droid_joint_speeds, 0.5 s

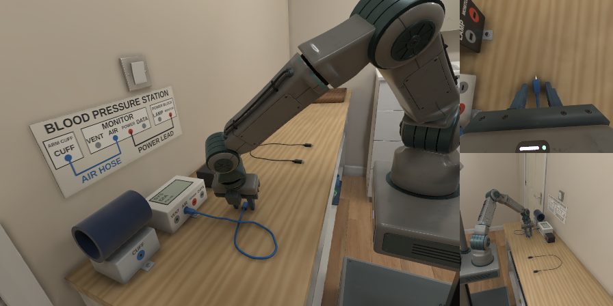R joints -68 46 -42 98 7 56 109, 488 250 815, 7 -41 -91, -98 -18 1, 36. Torso joints 418. Base. Camera 218 729 1210, 48 -79 -39, -87 -47 -14

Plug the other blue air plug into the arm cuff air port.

[0.00, -0.01, 0.00, 0.01, 0.00, -0.02, 0.00, 1.00, 0.000, 0.000, 0.000, 0.000]
